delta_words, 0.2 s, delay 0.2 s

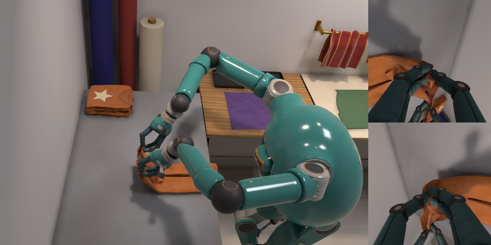R -57 1164 1197, -54 80 -25, 82 57 6, 0, tips 0 -8 146, 12 5 147, -12 5 147. L -51 1162 1066, -58 80 18, -81 -58 -4, 0, tips 0 8 146, 12 -5 147, -12 -5 147. Base. Camera 1290, 6 65 76, 100 -9 0

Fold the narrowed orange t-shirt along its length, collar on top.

R right 2 up 6 tipleft 2 open 1t500516492i500487494m500488494 L right 2 up 6 away 1 tipleft 2t500484492i500514493m500512494 B500500500
